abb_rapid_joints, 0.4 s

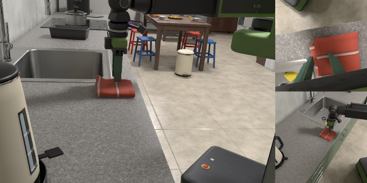R joints -68 262 -2 -91 19, 352 716 952, 3 -3 -100, -76 65 -5, 42. Torso joints 707. Camera -272 1434 1261, 55 -75 -36, -79 -61 6
MoveAbsJ [-68.0,261.7,-2.5,-91.0,18.8], vmax, fine, tool0;
g_MoveTo 41.6;
Set_torso [707.4];

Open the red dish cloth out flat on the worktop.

MoveAbsJ [-65.8,252.3,1.9,-89.7,16.6], vmax, fine, tool0;
g_MoveTo 46.0;
